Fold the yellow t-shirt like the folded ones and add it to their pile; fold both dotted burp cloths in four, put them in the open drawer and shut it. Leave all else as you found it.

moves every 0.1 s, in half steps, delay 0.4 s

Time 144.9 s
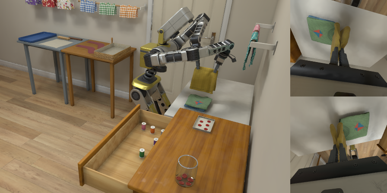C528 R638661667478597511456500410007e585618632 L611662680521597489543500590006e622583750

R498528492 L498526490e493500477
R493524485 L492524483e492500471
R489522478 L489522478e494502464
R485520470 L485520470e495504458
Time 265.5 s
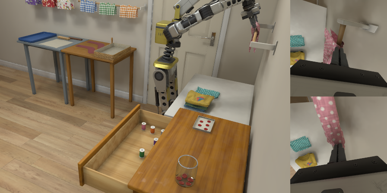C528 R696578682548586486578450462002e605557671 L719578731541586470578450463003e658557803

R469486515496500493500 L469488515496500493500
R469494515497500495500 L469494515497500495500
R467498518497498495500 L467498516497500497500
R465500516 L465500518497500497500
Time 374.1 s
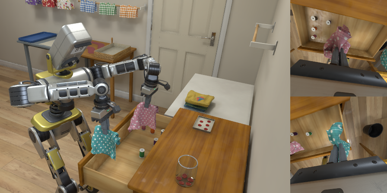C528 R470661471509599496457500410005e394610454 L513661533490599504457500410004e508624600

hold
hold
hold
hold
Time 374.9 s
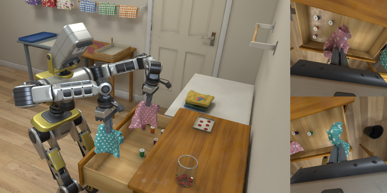C528 R471661471510599496458500409005e396610454 L514661534490599504458500409004e508624601

hold
hold
hold
hold
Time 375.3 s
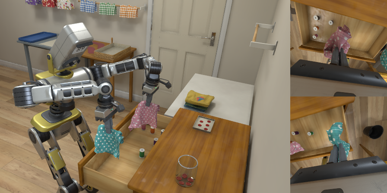C528 R471661471510599496458500409005e396610453 L514661534490599504458500409004e508624601

hold
hold
hold
hold
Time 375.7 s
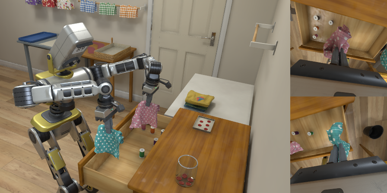C528 R471661471510599496458500409005e396610454 L514661534490599504458500409004e508624601

hold
hold
hold
hold
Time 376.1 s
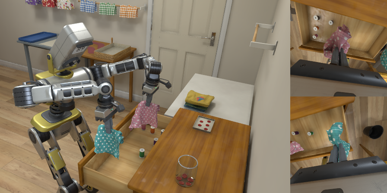C528 R471661471510599496458500409005e396610454 L514661534490599504458500409004e508624601

hold
hold
hold
hold
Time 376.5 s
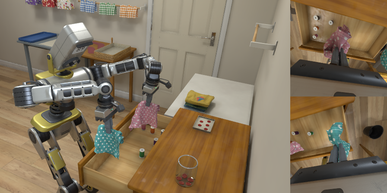C528 R471661471510599496458500409005e396610454 L514661534490599504458500409004e508624601

hold
hold
hold
hold
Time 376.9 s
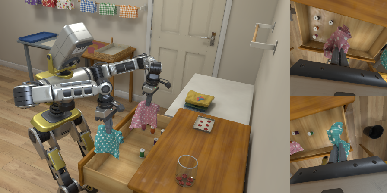C528 R471661471510599496458500409005e396610454 L514661534490599504458500409004e508624601

hold
hold
hold
R500510500
R500522500
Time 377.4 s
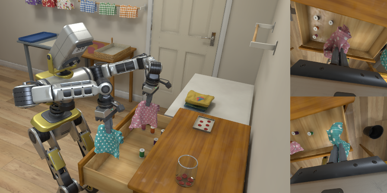C528 R471661471510599496458500409005e396610454 L514661534490599504458500409004e508624601

R500534500
R500542500
R502546500
R502546500
R500544500
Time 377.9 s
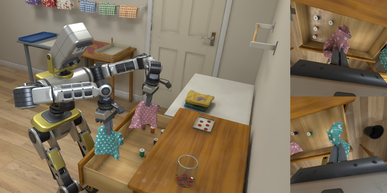C528 R471665471510599496458500409005e396612453 L514661534490599504458500409004e508624601

R500544500
R502544500500498500500
R502544500
R502544500
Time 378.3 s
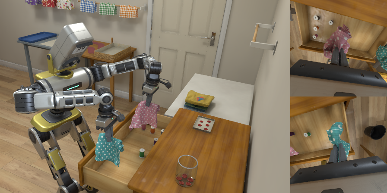C528 R471675471510599496458500409005e397616451 L514661534490599504458500409004e508624601

R500544502
R500546502
R502546502
R502546502
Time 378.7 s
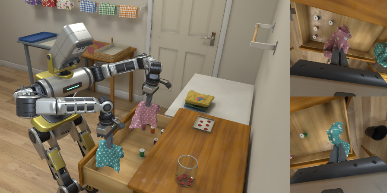C528 R471684471509599496458500409005e398620450 L514661534490599504458500409004e508624601

R503544503
R503546503e511514502
R505544505
R506540507
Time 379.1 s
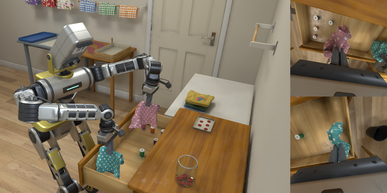C528 R472694472509599496458500409005e400624449 L514661534490599504458500409004e508624601

R506538509498500500500
R509536514496500501500
R513534522494498501500
R516530527494500501500
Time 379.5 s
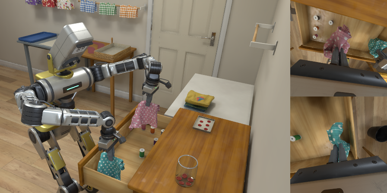C528 R472703473509599496458500409005e403628450 L514661534490599504458500409004e508624601

R517528531495500503500
R518526535495500503500
R518526535
R518526533
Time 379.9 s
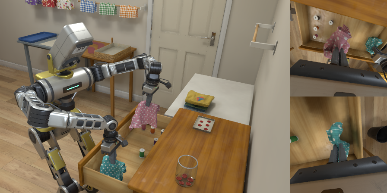C528 R475710477508599492458496409005e409631453 L514661534490599504458500409004e508624601

R518526533
R516524535
R516522535
R516520537
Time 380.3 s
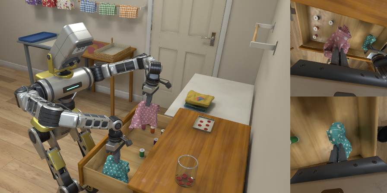C528 R479716484507599490458493409005e416634458 L514661534490599504458500409004e508624601

R518518537502498498500
R518516533505498497500
R513514530507500496500
R509508523507500496500
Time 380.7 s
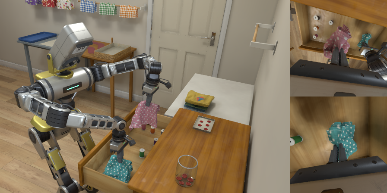C528 R482721492507599490458494409005e421638464 L514661534490599504458500409004e508624601

R508504517505500497500
R504502509
hold
hold
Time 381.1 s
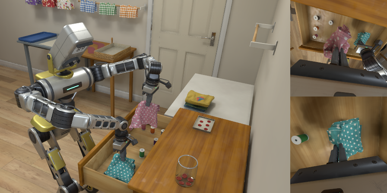C528 R485724498509599494458498409005e424641466 L514661534490599504458500409004e508624601

R500500500
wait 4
R499504496
R496508493
R493512489
R491514488
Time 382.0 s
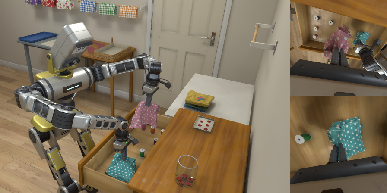C528 R486724499510599495458500409005e424642466 L514661534490599504458500409004e508624601

R493516487502498502500
R493518489
R494520493500500500500
R495520495
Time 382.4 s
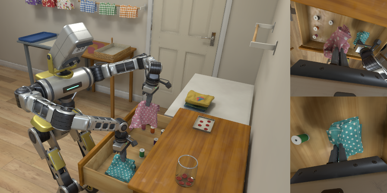C528 R485727497510599495458500409005e423643465 L514661534490599504458500409004e508624601

R497518495
R499514496
R500512498
R498510500
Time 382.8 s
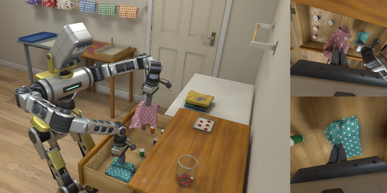C528 R483730495509599496459500409005e422645464 L514661534490599504458500409004e508624601

hold
hold
hold
hold
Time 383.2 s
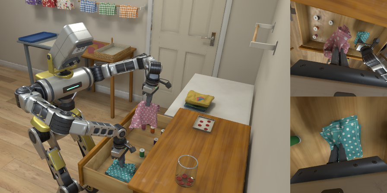C528 R483733495509599496459500409005e422646464 L514661534490599504458500409004e508624601

hold
hold
R500502498
R500504498
R500504500
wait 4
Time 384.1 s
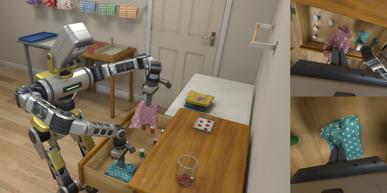C528 R483733495509599496459500409005e422647464 L514661534490599504458500409004e508624601

R500502500
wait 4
R500494500
R500486502
R501480504
R504476507
R505478511
R507482515
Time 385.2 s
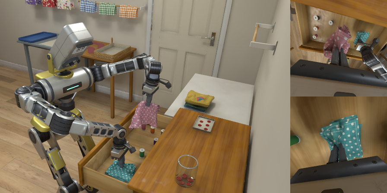C528 R483732495509599496459500409005e422646464 L514661534490599504458500409004e508624601

R508488519
R509494523
R507506521
R505516515
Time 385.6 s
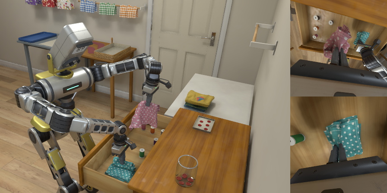C528 R484728497509599496459500409005e423644465 L514661534490599504458500409004e508624601

R504524509
R503526505
R501524504
R500520502
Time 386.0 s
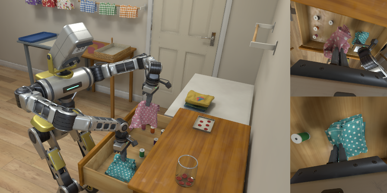C528 R486729501509599496459500409005e425645468 L514661534490599504458500409004e508624601

R500514502
R500512500
hold
hold
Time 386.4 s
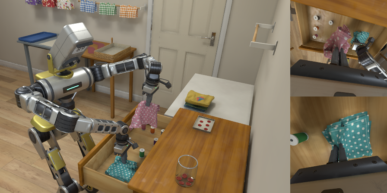C528 R486734502509599496459500409005e426648469 L514661534490599504458500409004e508624601

hold
hold
hold
hold
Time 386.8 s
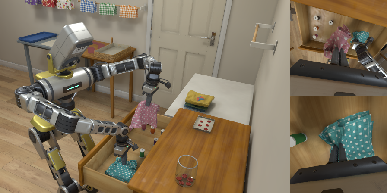C528 R486735502510599496459500409005e426649469 L514661534490599504458500409004e508624601

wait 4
R498504500
hold
hold
hold
R501500504500500500510
R501500506500500500512
R502502508
R504500507500500502507
R504500507
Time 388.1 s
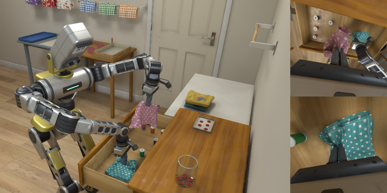C528 R486735502510599496459500409008e426649470 L514661534490599504458500409004e508624601

R504500507500500500506
R503500505
R503498505500500500507
R503500505
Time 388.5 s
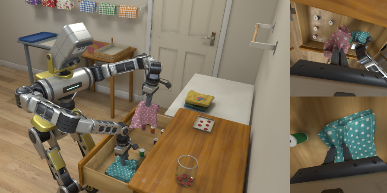C528 R487735504509600496459500409024e427649471 L514661534490599504458500409004e508624601

R504500507500500500506
R504500507
R504500507500500498506
R503500505
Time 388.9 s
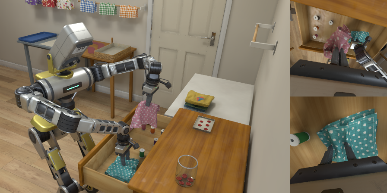C528 R487735505509600496459500409037e428649472 L514661534490599504458500409004e508624601

R503500505500500500505
R503498505
R504500507
R503498505
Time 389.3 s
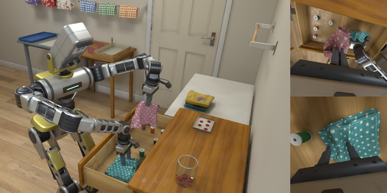C528 R488735507510599496459500409049e428650473 L514661534490599504458500409004e508624601

R501494504
R500482502
R500468498
R499450494
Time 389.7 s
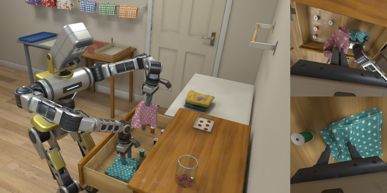C528 R489735508509599496458500409054e429650474 L514661534490599504458500409004e508624601

R496438493
R493430489
R493434487
R495460489
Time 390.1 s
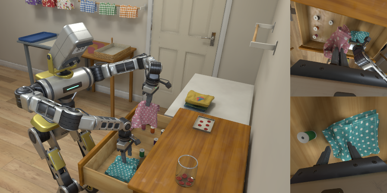C528 R489728508509599496459500409054e428646473 L514661534490599504458500409004e508624601

R497486497
hold
hold
R499510496500500500503
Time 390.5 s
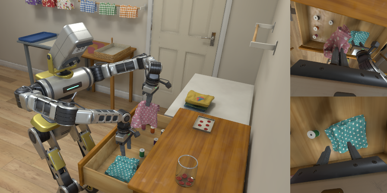C528 R488716505510599496459500409054e426638469 L514661534490599504458500409004e508624601

R499520494500500500506
R498528490
R496534491500500500504
R496538491
R496538493
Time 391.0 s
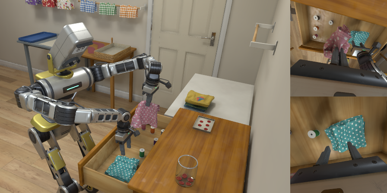C528 R487717505509599496459500409060e426639469 L514661534490599504458500409004e508624601

R499536496
R500538498
R498534498
R498528498
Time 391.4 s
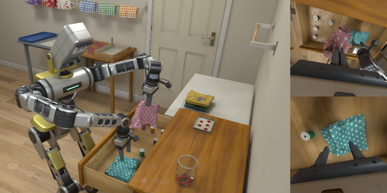C528 R486725503509599496458500409064e425643468 L514661534490599504458500409004e508624601

R500520498
R500516498
R500510500
hold
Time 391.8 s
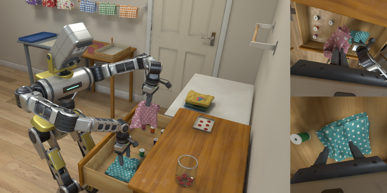C528 R486731502509599496459500409064e426648469 L514661534490599504458500409004e508624601

hold
hold
hold
R500502500
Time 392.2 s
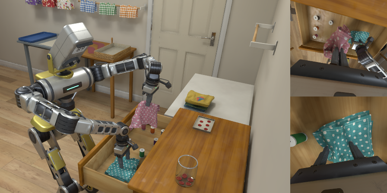C528 R486734502509599496459500409064e426649469 L514661534490599504458500409004e508624601

hold
R500504500
hold
R500504500
hold
R500502500
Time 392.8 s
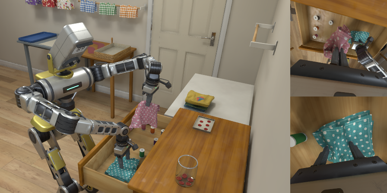C528 R486735502509599496458500409064e426649469 L514661534490599504458500409004e508624601

hold
hold
R500502500
hold
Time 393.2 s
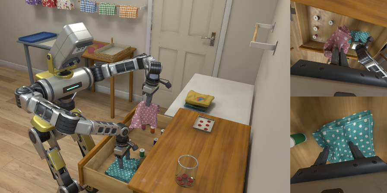C528 R486735502509599496459500409064e426650469 L514661534490599504458500409004e508624601

R500504500
hold
hold
R500502500
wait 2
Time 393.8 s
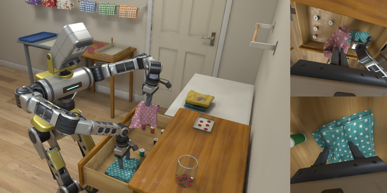C528 R486736502509599496459500409064e426650470 L514661534490599504458500409004e508624601

hold
hold
hold
R500502500
hold
R500504500
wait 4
R500504500500500500505
R500504502
R501502504500500500506
R501504506
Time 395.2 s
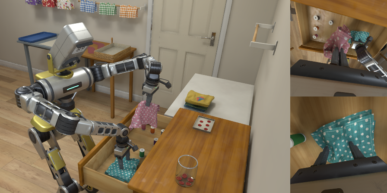C528 R486736502509599496459500409064e426650470 L514661534490599504458500409004e508624601

R503504505500500500505
R504504507
R504504507500500500505
hold
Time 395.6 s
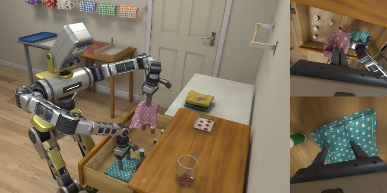C528 R486736503509599496458500409074e426651470 L514661534490599504458500409004e508624601

R501504506500500500505
R502504508
R502504508502500500504
R502504508
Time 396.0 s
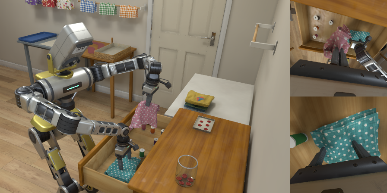C528 R487736504509599495458500409084e427651471 L514661534490599504458500409004e508624601

R503506505
R503506505500500500500
hold
hold
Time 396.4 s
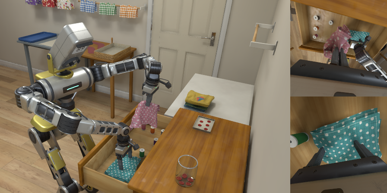C528 R488737505510599496458500409093e427651472 L514661534490599504458500409004e508624601

R500498500500500500500
R500492502
R500482502
R500466502
